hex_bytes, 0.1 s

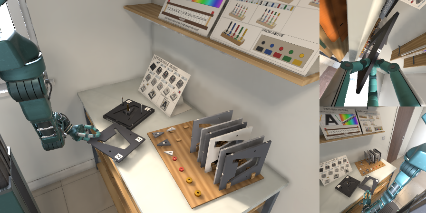R -336 824 958, 98 1 -19, 1 -100 0, 1, tips 0 -15 152, 5 3 151, -5 3 150. Base. Camera 1713, 0 55 83, 100 -1 0

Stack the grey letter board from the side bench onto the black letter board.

8298317F480681D818B9B80080080080D7FA807800800800800800800
